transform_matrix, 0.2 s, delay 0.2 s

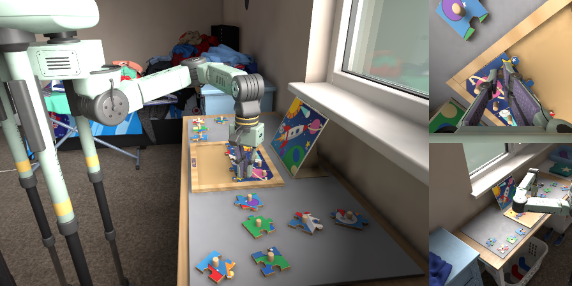R 628 -120 42, 0 0 -100, -79 61 0, 9. Base. Camera 472 -826 452, 9 91 -41, 99 -11 -3
matrix: -0.609 -0.793 0.003 0.628 -0.793 0.609 0.000 -0.120 -0.001 -0.002 -1.000 0.042; gripper: 0.009
base: 0.000 0.000 0.000

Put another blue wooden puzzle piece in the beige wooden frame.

matrix: -0.609 -0.793 0.003 0.628 -0.793 0.609 -0.001 -0.120 -0.001 -0.003 -1.000 0.042; gripper: 0.024
